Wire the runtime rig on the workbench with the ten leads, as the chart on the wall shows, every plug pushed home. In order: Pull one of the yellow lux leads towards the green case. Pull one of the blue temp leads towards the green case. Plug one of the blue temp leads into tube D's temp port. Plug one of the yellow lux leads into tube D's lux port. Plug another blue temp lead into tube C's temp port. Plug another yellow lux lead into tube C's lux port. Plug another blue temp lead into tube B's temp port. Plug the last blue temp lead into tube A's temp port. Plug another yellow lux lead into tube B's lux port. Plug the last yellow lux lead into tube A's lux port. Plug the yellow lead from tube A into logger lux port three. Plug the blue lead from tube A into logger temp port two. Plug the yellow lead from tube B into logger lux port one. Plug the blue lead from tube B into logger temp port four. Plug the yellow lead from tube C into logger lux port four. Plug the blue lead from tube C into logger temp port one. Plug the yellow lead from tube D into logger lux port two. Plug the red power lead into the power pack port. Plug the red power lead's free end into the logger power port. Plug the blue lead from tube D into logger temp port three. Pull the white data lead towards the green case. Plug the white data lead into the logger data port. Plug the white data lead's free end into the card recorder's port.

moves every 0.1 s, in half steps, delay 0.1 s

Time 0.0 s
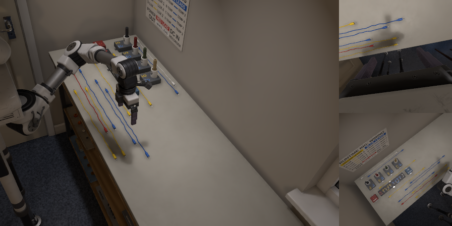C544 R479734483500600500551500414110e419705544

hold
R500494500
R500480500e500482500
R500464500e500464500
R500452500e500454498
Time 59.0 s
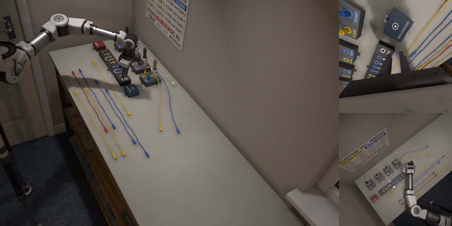C544 R464778604484599506467500406021e383711611

R483504480512526524500
R483504480512528524500
R483506480514528522500
R484506478514526522500
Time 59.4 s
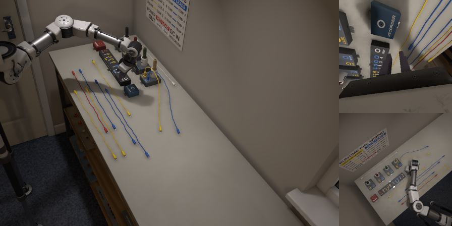C544 R460779600469593519448500414021e390709606

R483506478516526522500
R482506476517526520500
R482508476517526520500e526482474
R480510477517526520500e529466465
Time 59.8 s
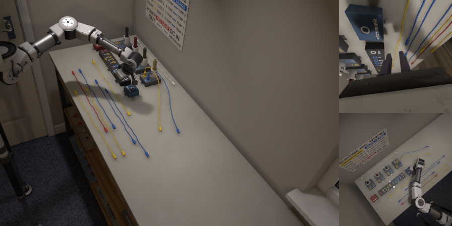C544 R456780595461584537432500426021e396708602

R478510475519526517500e527472467
R476512473521526517500e524484472
R473518472521528517500
R471524472521526515500
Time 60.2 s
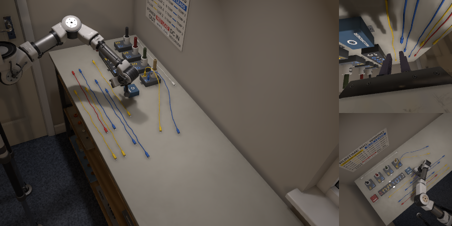C544 R451783589459572557419500442021e401703595

R471534480513516508500
R472538488505506503500
R481526497
R494508499500500500500
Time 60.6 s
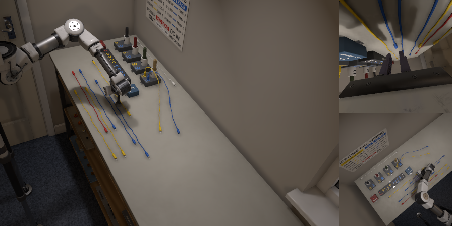C544 R445790586462564567413500451021e405705593

hold
hold
R489516522
R478530542500502500500
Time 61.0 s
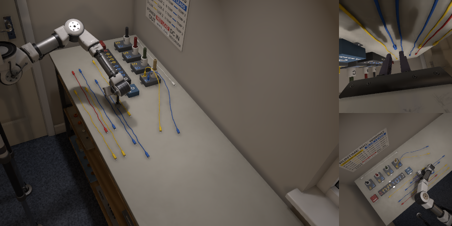C544 R445790586462564567413500451021e404706593

R476534544e483506519
R483530533
R491524518
R495518507
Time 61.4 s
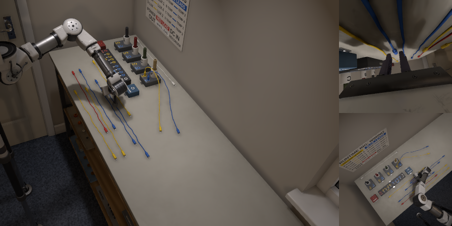C544 R440797594463564567413500451021e401708597

R499510504
hold
hold
R500502500500500500479
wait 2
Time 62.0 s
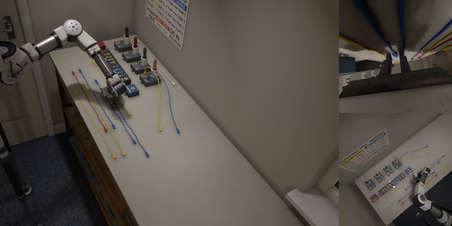C544 R440799595463564567413500451021e401709598

hold
hold
hold
hold
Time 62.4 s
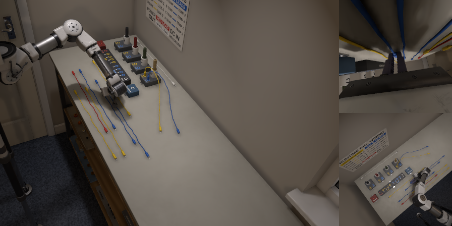C544 R440799595463564567413500451010e401709598

hold
R503478504
R503454506498498498500
R505440509491488495500
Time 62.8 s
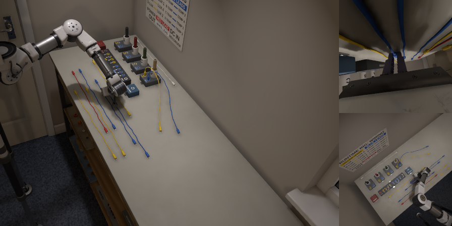C544 R440797595463564567413500451010e400708598

R508438515484478490500e466462515
R513446520480474487500e460464518
R514456524479474485500
R516464526481474483500
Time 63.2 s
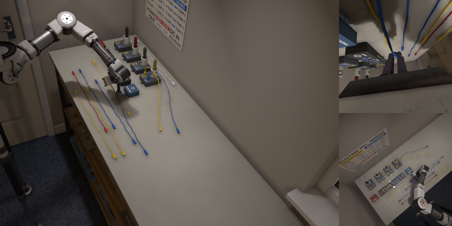C544 R442785598459573554420500440010e393700601

R516470524481472483500
R516476524483472480500
R516480526485472480500
R518482528485474480500
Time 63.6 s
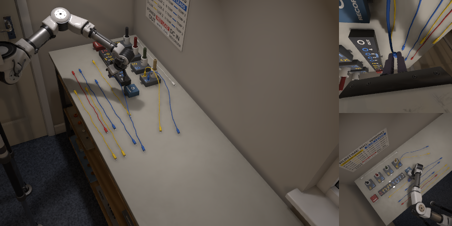C544 R446778603461585535434500425010e386699606

R518484528484474478500
R518486526486472478500e472500514
R518488526488472477500
R518490526488474477500
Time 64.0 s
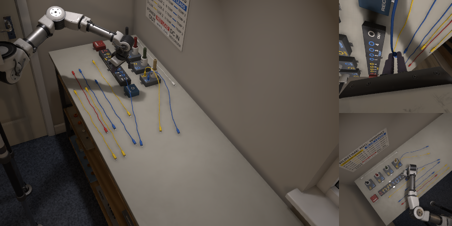C544 R450774609469594517451500413010e379700610

R518492526490474475500
R518494526492472475500
R518494526492472475500
R520494523494474475500
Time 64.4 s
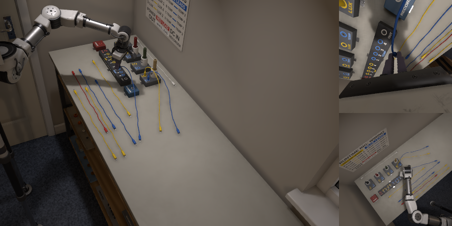C544 R454772614484599505470500405010e373702613

R520496523496474474500e467500511
R520496525496474474500
R518496528498472474500
R520498527498472474500
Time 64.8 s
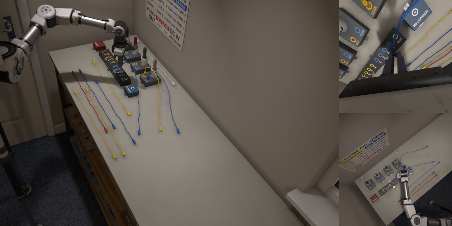C544 R458771620503600500490500401010e366703616

R522498527500474474500
R522500525502474475500
R522500527504474475500
R523500529504472475500e476498504
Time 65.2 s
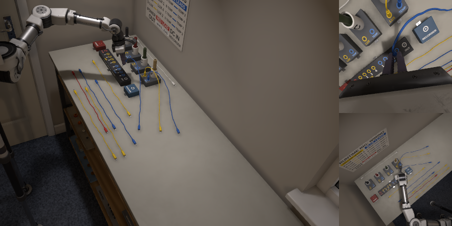C544 R463771626522598502511500401010e360705618

R525500529506472473500
R525500531508474474500
R527502530509474476500
R529504534509472476500
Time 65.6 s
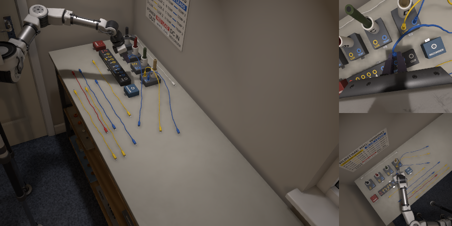C544 R468771632538591513531500405010e356705619

R532504536510472476500
R536508539512474476500e514500498
R539516541513476478500
R536532537510482484500
